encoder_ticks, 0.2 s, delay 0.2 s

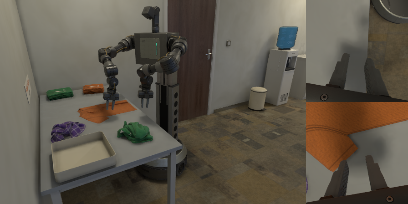R joints 80 -3 -108 65 -71 -13 94, 578 -31 862, 18 -7 -98, -89 41 -19, 30. L joints 78 26 -109 121 -70 -26 55, 393 158 864, 8 -8 -99, -81 58 -11, 27. Torso joints 812. Base. Camera 1463 1148 1454, -71 -60 -36, -64 77 -2
2959,2015,824,2787,1244,1902,3115,30,2932,2347,813,3419,1252,1751,2679,27,812,0,0,2048

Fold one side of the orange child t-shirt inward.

2931,2009,855,2719,1250,1866,3239,30,2922,2279,805,3388,1244,1754,2555,27,812,0,0,2048
